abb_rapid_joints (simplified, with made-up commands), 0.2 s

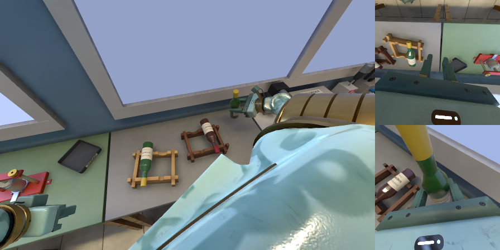R joints -26 33 45 84 112 -61 110, 316 -608 149, 83 11 -55, 29 -93 25, 49. L joints 85 48 -100 132 84 -82 70, 370 132 248, 23 -20 -95, 68 74 1, 26. Torso joints 399. Base. Head -45 52. Camera 99 -54 689, 44 -43 -79, -71 -71 0
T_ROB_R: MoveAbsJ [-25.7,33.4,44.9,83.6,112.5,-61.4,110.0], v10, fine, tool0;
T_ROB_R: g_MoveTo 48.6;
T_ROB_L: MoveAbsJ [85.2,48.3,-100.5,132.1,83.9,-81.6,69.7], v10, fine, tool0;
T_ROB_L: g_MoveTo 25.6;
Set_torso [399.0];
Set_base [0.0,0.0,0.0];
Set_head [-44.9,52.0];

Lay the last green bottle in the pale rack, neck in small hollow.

T_ROB_R: MoveAbsJ [-28.0,34.2,43.3,90.1,107.9,-61.3,109.2], v150, fine, tool0;
T_ROB_R: g_MoveTo 38.5;
T_ROB_L: MoveAbsJ [85.1,48.4,-100.5,132.2,83.8,-81.6,69.6], v10, fine, tool0;
Set_base [0.0,-0.1,0.0];
